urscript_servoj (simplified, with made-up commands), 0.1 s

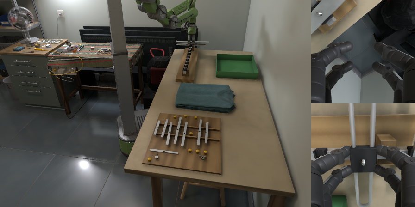R joints -37 36 9 51 140 118 112, 521 138 110, -1 0 -100, 42 91 -1, 34, tips 18 -25 147, 18 25 147, -18 25 146, -18 -25 146. L joints 15 23 22 64 126 141 47, 577 328 161, 0 0 -100, -44 90 0, 31, tips 18 24 146, 18 -24 146, -18 -24 146, -18 24 146. Torso joints 810. Base. Camera -213 -1795 827, 17 82 -54, 97 -22 -4
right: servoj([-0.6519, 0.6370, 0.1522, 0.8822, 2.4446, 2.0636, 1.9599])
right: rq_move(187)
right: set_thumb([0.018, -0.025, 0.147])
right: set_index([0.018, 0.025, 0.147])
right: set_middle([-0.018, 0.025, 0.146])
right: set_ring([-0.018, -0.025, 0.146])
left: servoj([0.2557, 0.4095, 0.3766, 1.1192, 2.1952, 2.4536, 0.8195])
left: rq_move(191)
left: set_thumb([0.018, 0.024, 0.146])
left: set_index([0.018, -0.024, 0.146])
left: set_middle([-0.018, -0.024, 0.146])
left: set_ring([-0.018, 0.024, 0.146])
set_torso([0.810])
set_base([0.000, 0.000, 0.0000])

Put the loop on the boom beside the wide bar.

right: servoj([-0.6518, 0.6359, 0.1528, 0.8831, 2.4439, 2.0651, 1.9591])
right: rq_move(217)
right: set_thumb([0.018, -0.013, 0.143])
right: set_index([0.018, 0.008, 0.142])
right: set_middle([-0.018, 0.009, 0.141])
right: set_ring([-0.018, -0.008, 0.140])
left: rq_move(203)
left: set_thumb([0.018, 0.019, 0.146])
left: set_index([0.018, -0.019, 0.146])
left: set_middle([-0.018, -0.020, 0.146])
left: set_ring([-0.018, 0.020, 0.146])
